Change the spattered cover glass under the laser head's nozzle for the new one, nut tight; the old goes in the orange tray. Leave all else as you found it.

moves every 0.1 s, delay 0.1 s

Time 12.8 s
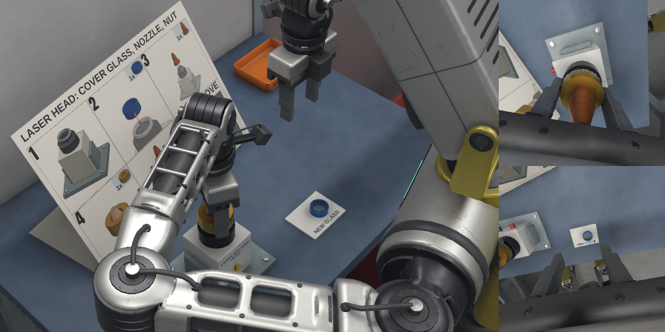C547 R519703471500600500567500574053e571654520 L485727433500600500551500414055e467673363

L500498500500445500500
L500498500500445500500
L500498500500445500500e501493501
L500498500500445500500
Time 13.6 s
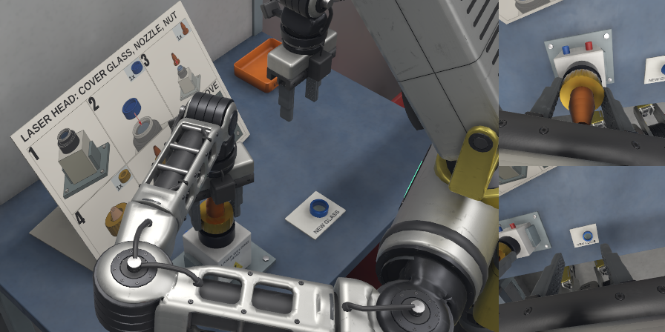C547 R518702471500600500567500574053e571654520 L485727433499600500586500551055e467671363

L500497500500445500500
L500497500500445500500e501493500
L500496500500445500500
L499496500500445500500
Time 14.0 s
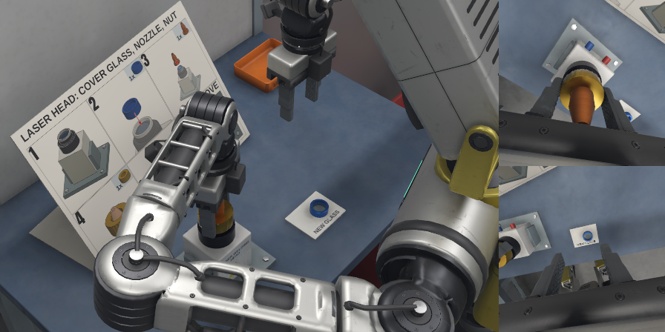C547 R518702471500600500567500574053e571653520 L485727433500600500509500600055e468668363

L499496500500445500500e501493499
L499496500500445500500e502490500
L499496500500445500500
L500496500500448500500
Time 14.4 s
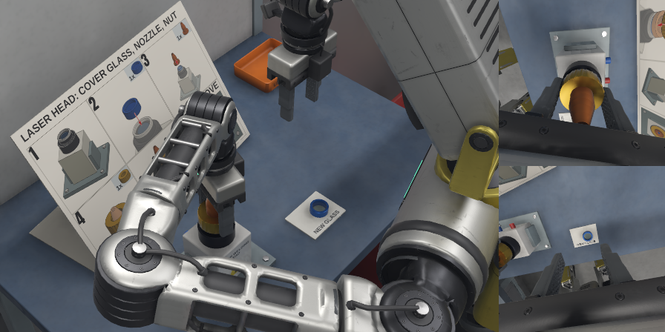C547 R519703471500600500567500574053e571654520 L485727433500600500441500581055e468666363

L500496500500467500500
hold
hold
hold
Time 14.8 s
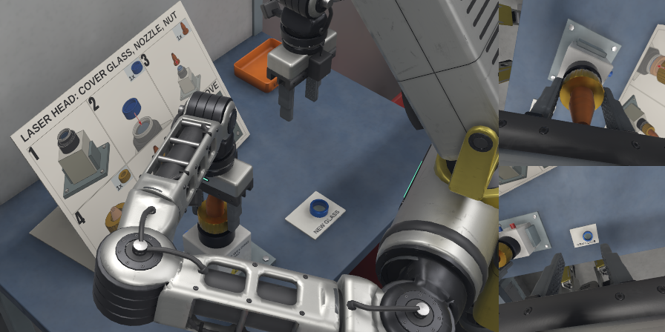C547 R518702471500600500567500574053e571654520 L485727433500600500414500552055e468665363

L500496500500523500515
L500496500500546500500e500500500
L500498499500555500500
L500502499500555500500
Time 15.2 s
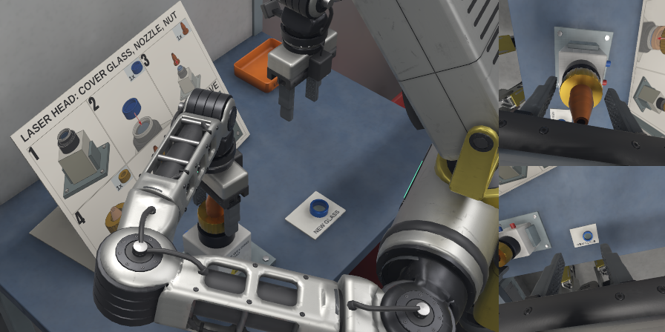C547 R519702471500600500567500574053e571653520 L485725433500600500454500589070e468665363

L500502499500555500500
L500501500500555500500
L501501500499555500500e500502502
L500500500500555500500
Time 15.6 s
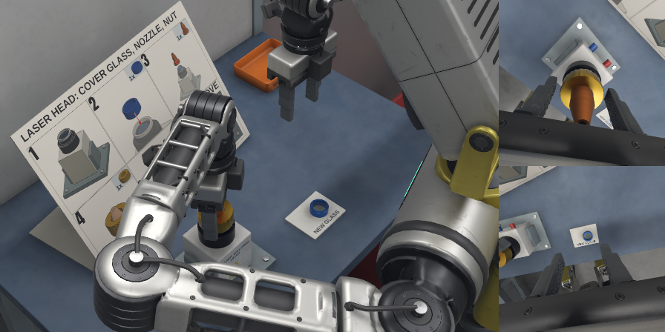C547 R519703471500600500567500574053e571654520 L485726433500600500525500597070e467668363

L500500500500555500500
L500501500500555500500
L500501500500555500500e500502502
L500500500500555500500
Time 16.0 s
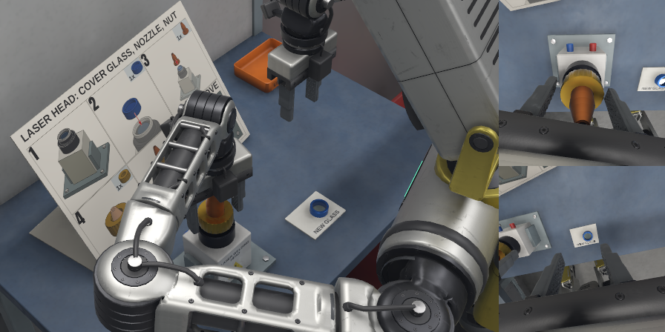C547 R518702471500600500567500574053e571653520 L485726433500600500593500537070e467670363

L500500500500555500500
L500501500500555500500
L500501500500555500500e500502501
L500500500500555500500
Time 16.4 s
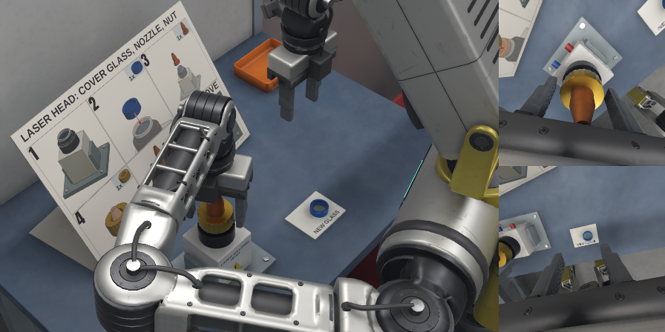C547 R519703471500600500567500574053e571653520 L485726433500600500594500465070e467672363

L500500500500555500500
L500500500501555500500
L500501500501555500500e500502500
L500500500500555501500
